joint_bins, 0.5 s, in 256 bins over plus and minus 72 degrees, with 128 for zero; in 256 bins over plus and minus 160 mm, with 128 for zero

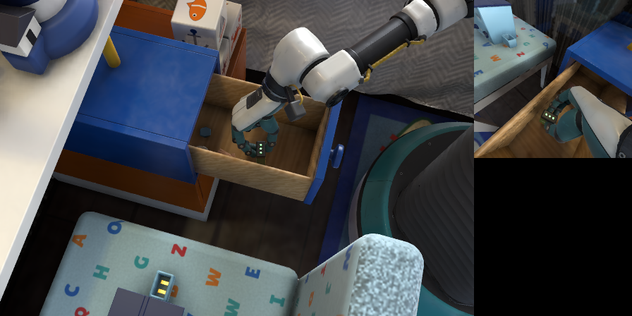R joints -1 28 102 28 -54 39, 431 -338 491, -2 40 -92, 88 -42 -20, 14, tips 15 31 124, 23 61 125, 6 60 126, -10 43 56, -22 42 51. Torso joints 150. Camera 634 -54 1370, -16 -31 -94, -87 49 -1

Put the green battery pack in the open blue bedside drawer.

133 121 112 128 137 118 0 128 128 128 128 128 128 128 128 128 128 128 128 128 128 128 128
